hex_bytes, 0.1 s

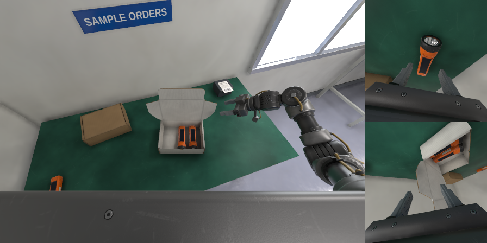R 220 583 459, -71 63 32, -43 -3 -90, 71. L -649 746 45, -16 91 38, -92 0 -39, 65. Base. Head 0 57. Camera 841, 0 84 54, 100 0 0

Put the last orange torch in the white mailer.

8008008008008008005B17F38008B97FE7F37F267C800800800800800
